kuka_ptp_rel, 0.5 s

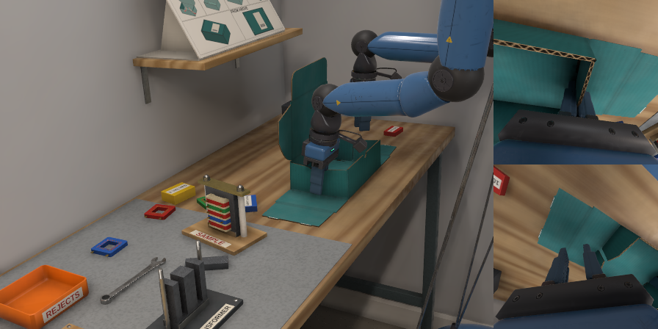R joints -5 -1 93 1 -90 -36, 437 -181 87, 4 1 -100, -66 75 -1, 29. L joints -16 -1 81 -2 -72 17, 432 126 19, 15 0 -99, -1 100 0, 6. Torso joints 831. Base. Camera -143 1323 595, 51 -78 -36, -85 -52 -7

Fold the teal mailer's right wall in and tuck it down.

R: PTP_REL {A1 8.27, A2 -0.09, A3 -2.74, A4 0.09, A5 3.91, A6 21.55}
R: GRIP(0.0)
L: GRIP(0.0)
SET_base({forward 0.1, left -0.1, turn_left -0.04})
